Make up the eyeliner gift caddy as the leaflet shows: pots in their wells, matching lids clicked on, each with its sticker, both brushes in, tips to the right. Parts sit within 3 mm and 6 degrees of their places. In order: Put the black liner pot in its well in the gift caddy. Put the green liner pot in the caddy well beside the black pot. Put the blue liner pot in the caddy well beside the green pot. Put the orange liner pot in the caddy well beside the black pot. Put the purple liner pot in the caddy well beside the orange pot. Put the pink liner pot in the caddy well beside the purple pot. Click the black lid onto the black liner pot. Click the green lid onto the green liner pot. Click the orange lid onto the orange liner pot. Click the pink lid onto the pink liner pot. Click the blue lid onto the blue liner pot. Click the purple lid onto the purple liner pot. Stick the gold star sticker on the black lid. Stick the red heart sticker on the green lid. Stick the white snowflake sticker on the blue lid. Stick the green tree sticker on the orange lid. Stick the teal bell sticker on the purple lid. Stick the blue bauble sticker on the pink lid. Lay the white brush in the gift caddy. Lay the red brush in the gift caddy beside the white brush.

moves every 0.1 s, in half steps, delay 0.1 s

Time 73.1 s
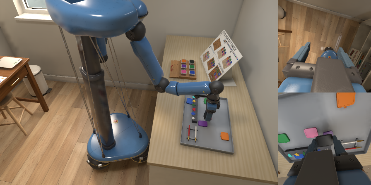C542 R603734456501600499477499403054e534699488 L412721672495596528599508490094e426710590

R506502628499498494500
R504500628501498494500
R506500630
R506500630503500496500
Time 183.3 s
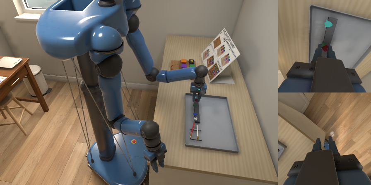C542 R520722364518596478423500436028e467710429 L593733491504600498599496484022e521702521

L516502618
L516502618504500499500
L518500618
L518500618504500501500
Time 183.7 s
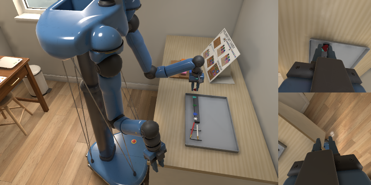C542 R520722364518596478423500436028e467710429 L596733517507600498598493483022e519704529

L516500618504500503500
L516500618503502505500
L516500618503502507500
L516498618501500506500
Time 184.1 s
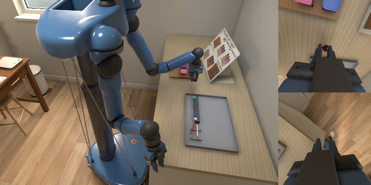C542 R520722364518596478423500436028e467710429 L600733543505600500598495483022e523702537

L516498618501500506500
L517500616501500504500
L518500612
L515500605
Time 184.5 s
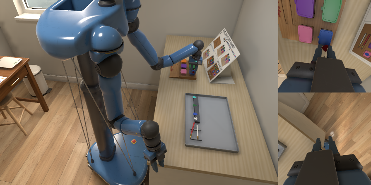C542 R520722364518596478423500436028e467710429 L604733569500600500598500482022e531697547

L512500588
L510502568
L507504542
L503504525
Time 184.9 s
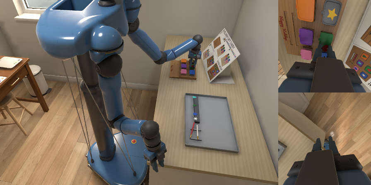C542 R520722365518596478423500436028e467710429 L607734589500600500598500482022e536692557

L502502511500500500500
L502502502
L500502500
hold
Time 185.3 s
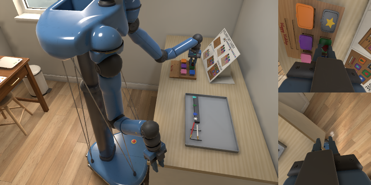C542 R520722364518596478423500436028e467710429 L608735592500600500598500482022e537690559

hold
L498504498
L498508498
L500508500
L500506500
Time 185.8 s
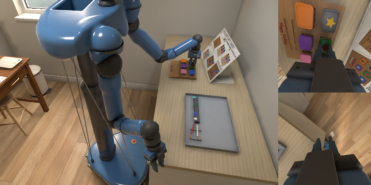C542 R520722364518596478423500436028e467710429 L608736592500600500598500482022e537691558

L500504500
L500502500500500500509
hold
hold
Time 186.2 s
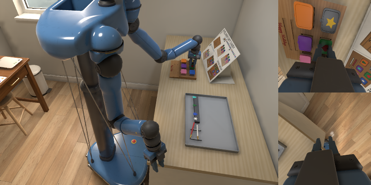C542 R520722364518596478423500436028e467710429 L608737592500600500598500482022e537691558

L500500500
hold
hold
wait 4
L500492500
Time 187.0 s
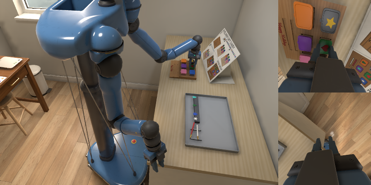C542 R520722364518596478423500436028e467710429 L608737592500600500598500482031e537691558

L500488500500500500469
L500490500
hold
hold
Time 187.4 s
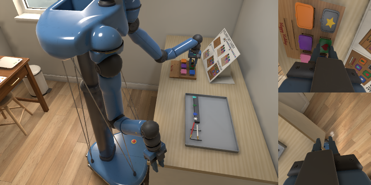C542 R520722364518596478423500436028e467710429 L608735592500600500598500482031e537691558

hold
hold
hold
hold
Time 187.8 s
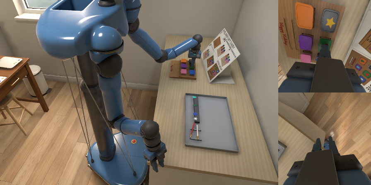C542 R520722364518596478423500436028e467710429 L608735592500600500598500482000e537691558

hold
L500504500
L500508500
L498508500
L498508500
L500508500
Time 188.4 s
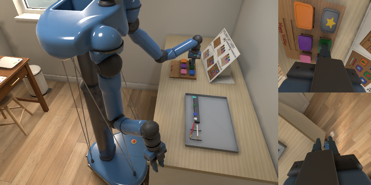C542 R520722364518596478423500436028e467710429 L608736592500600500598500482000e537691558

hold
hold
hold
L498500502
L497492495500502500532
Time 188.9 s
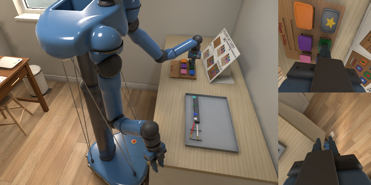C542 R519722364518596478423500436028e467710429 L608736592500600500598500482000e537691558

L496482469500504500500
L491476435500506500500
L485484405500510500500
L483494386500514500500
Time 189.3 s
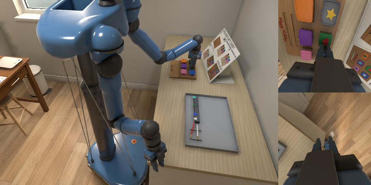C542 R520722365518596478423500436028e467710429 L607733585500600500598500479018e535693555

L483498378500514498500
L483500378501514494500
L483502378502514492500
L481502377499514494500
